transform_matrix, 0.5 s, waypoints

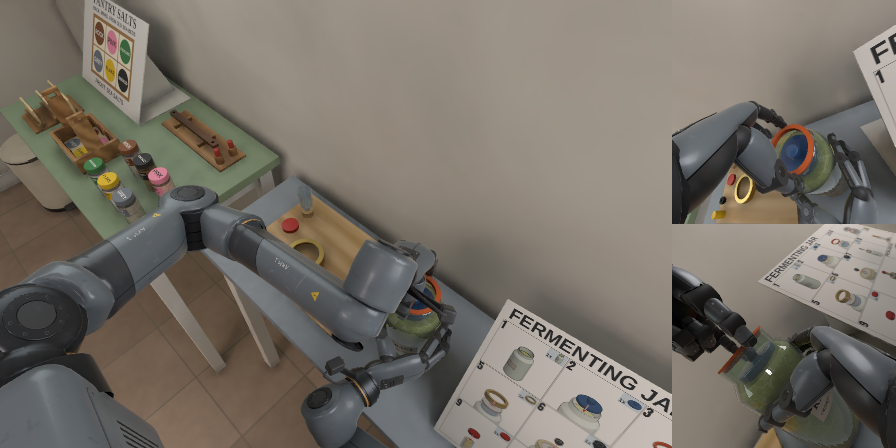R 544 62 909, 80 59 -9, 59 -80 1, 96, tips 17 -13 121, 29 110 122, 6 106 125, -18 106 121. L 549 73 989, 0 0 -100, -92 -40 0, 52, tips 17 -3 123, 28 -98 125, 6 -45 63, -14 -43 56. Base. Camera 244 -160 1630, 36 52 -77, 78 -62 -6
right matrix: 0.066 0.594 0.802 0.544 0.058 -0.805 0.591 0.062 0.996 0.007 -0.088 0.909; gripper: 0.096; thumb: 0.017 -0.013 0.121; index: 0.029 0.110 0.122; middle: 0.006 0.106 0.125; ring: -0.018 0.106 0.121
left matrix: 0.402 -0.916 0.000 0.549 -0.916 -0.402 0.004 0.073 -0.004 -0.002 -1.000 0.989; gripper: 0.052; thumb: 0.017 -0.003 0.123; index: 0.028 -0.098 0.125; middle: 0.006 -0.045 0.063; ring: -0.014 -0.043 0.056
base: 0.000 0.000 0.000

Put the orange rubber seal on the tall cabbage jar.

right matrix: 0.067 0.596 0.800 0.544 0.058 -0.803 0.593 0.062 0.996 0.007 -0.088 0.908; gripper: 0.090; thumb: 0.018 0.019 0.124; index: 0.031 0.085 0.129; middle: 0.006 0.089 0.126; ring: -0.022 0.099 0.123
left matrix: 0.402 -0.916 0.001 0.549 -0.916 -0.402 0.004 0.073 -0.003 -0.002 -1.000 0.989; gripper: 0.066; thumb: 0.017 0.009 0.123; index: 0.028 -0.104 0.124; middle: 0.006 -0.044 0.069; ring: -0.014 -0.042 0.061
